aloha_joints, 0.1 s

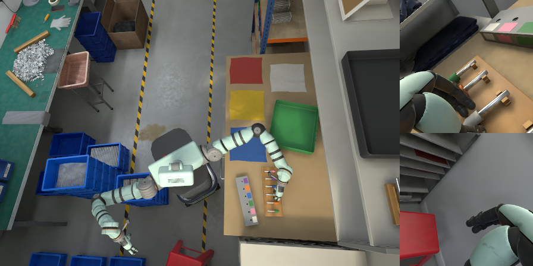R joints 143 136 -82 127 138 -109 58, 378 -424 197, 0 0 -100, 100 0 0, 81, tips 13 -10 103, 18 89 104, 3 90 105. L joints 59 110 -52 95 -51 53 125, 536 438 24, -3 -18 -98, -86 50 -7, 23, tips 13 -22 105, 18 -57 105, 3 -57 105. Torso joints 91. Base. Camera 565 115 1592, -38 7 -92, 47 87 -13
[1.034, 1.927, -0.912, 1.651, -0.892, 0.932, 2.177, 0.28, 0.013, -0.022, 0.105, 0.018, -0.057, 0.105, 0.003, -0.057, 0.105, 2.493, 2.377, -1.429, 2.220, 2.409, -1.896, 1.012, 1.00, 0.013, -0.010, 0.103, 0.018, 0.089, 0.104, 0.003, 0.090, 0.105, 0.091, 0.000, 0.000, 0.000]

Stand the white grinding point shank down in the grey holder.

[1.041, 1.914, -0.906, 1.641, -0.939, 0.963, 2.202, 0.27, 0.013, -0.023, 0.105, 0.018, -0.055, 0.105, 0.003, -0.056, 0.105, 2.492, 2.376, -1.429, 2.220, 2.409, -1.896, 1.013, 1.00, 0.013, -0.010, 0.103, 0.018, 0.089, 0.104, 0.003, 0.090, 0.105, 0.091, 0.000, 0.000, 0.000]
